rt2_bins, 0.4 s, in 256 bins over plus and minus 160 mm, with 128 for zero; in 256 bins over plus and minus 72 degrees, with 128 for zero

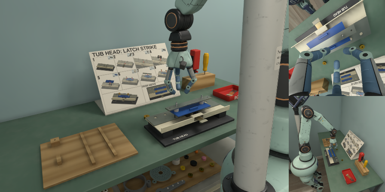R 332 49 144, -3 -2 -100, 86 50 -3, 39, tips 0 -28 146, 24 14 146, -23 13 146. Base. Camera -234 500 422, 82 -43 -39, -48 -88 -4

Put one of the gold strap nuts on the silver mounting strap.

0 158 160 126 129 127 211 183 128 128 129 129 127 127 128 128 127 128 128 128
